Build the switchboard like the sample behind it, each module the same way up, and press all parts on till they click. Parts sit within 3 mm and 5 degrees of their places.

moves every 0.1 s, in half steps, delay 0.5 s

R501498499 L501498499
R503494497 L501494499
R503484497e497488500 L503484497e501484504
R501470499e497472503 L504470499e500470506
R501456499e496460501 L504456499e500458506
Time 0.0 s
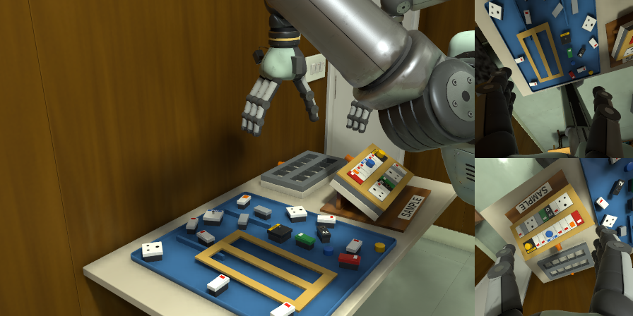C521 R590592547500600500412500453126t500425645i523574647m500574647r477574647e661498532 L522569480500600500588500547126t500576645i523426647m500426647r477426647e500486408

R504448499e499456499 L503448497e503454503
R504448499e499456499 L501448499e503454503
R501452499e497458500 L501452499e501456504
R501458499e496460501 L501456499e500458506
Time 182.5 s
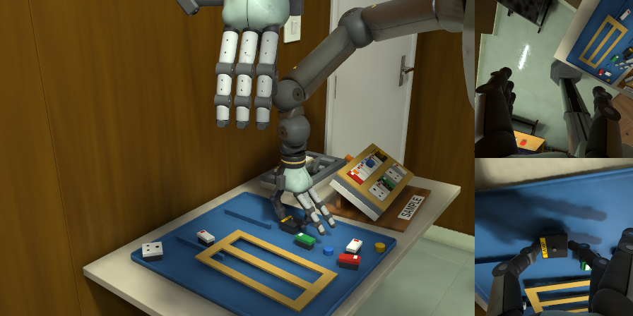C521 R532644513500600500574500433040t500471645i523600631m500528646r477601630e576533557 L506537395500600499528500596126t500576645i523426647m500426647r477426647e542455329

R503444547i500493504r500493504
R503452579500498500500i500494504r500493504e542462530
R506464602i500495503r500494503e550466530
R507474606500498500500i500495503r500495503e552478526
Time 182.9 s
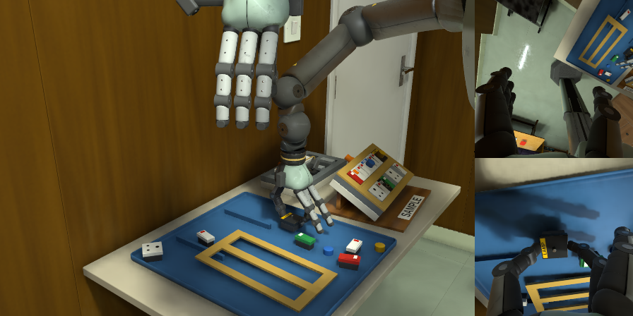C521 R532640514500600500574500433039t500472644i523593637m500528646r477594636e577531559 L506537395500600499528500596126t500576645i523426647m500426647r477426647e542455329

R509480612500498500500i500497501r500495503e552480523
R514484608e541484517
R517486608500498500500i500498501r500495503e538486514
R520488605i500496502
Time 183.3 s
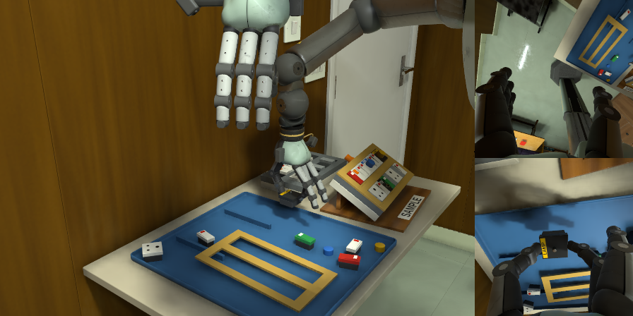C521 R532630530500600500575500433039t500472644i523586642m500528646r477585641e586523565 L506537395500600500528500596126t500576645i523426647m500426647r477426647e542455329

R522490605500498500500
R525492605
R531494606501498501500
R535496601501496501500
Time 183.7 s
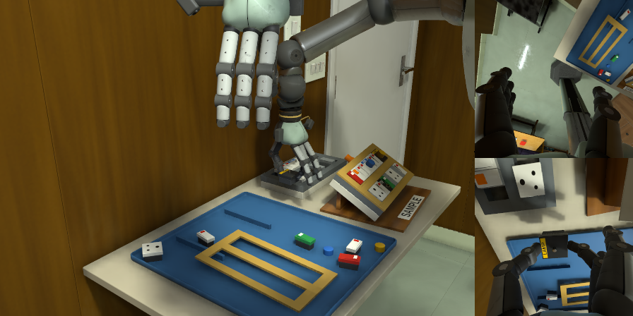C521 R534626555500600500576500435039t500472644i523582643m500528646r477580644e597519570 L506537396500600499527501596126t500576645i523426647m500426647r477426647e542455329

R540498600
R544498602
R547502599
R552506596
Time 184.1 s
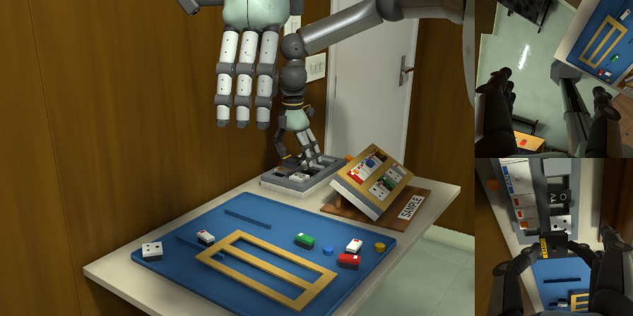C521 R539625579500600499577500436039t500472644i523579645m500528646r477578645e604518571 L506537396500600499527501596126t500576645i523426647m500426647r477426647e542455329

R553508585e486502500
R545510568e483506497
R533512546501500501500
R521518525
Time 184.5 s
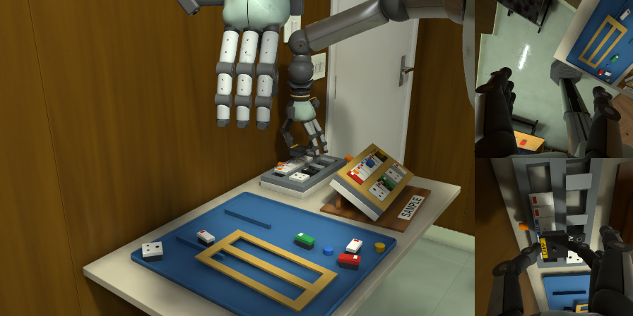C521 R548625602500600500578500437039t500472644i523579645m500528646r477578645e607519572 L506537396500600499528501596126t500576645i523426647m500426647r477426647e542455329

R508516509
R503510500
R503502497
hold
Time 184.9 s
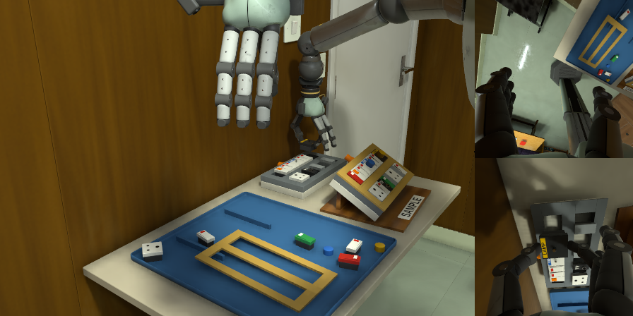C521 R558629618500600500578500437039t500472644i523579645m500528646r477578645e605521571 L506537396500600499528501596126t500576645i523426647m500426647r477426647e542455329

hold
hold
hold
R500496494
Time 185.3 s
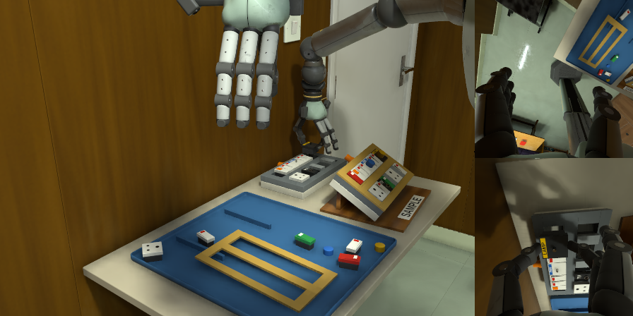C521 R559631619500600500578500437039t500472644i523579645m500528646r477578645e604523571 L506537396500600499527501596126t500576645i523426647m500426647r477426647e542455329

hold
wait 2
Ri500510494r500511494
Ri500511494
Ri500511494r500511494
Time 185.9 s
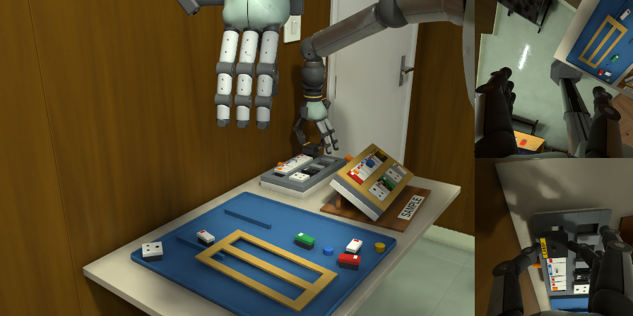C521 R558631619500600500578500437039t500472644i523579645m500528646r477578645e604522571 L506537396500600499528501596126t500576645i523426647m500426647r477426647e542455329

R502496496i500511493r500511493
Ri500510493r500510493
Ri500509493r500510492
Ri500507494r500509493
Ri500506494r500507494
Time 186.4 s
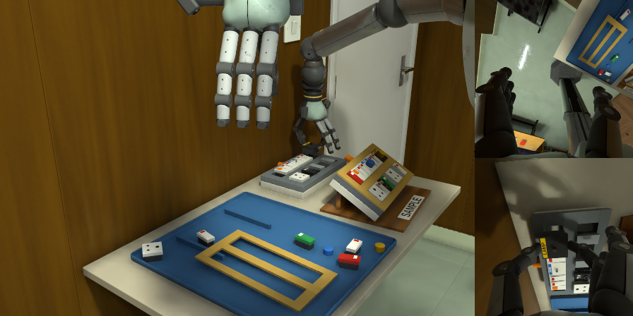C521 R559631619500600500578500437039t500472644i523589640m500528646r477588640e604522571 L506537396500600499528501596126t500576645i523426647m500426647r477426647e542455329

hold
hold
R503504500
R504512502
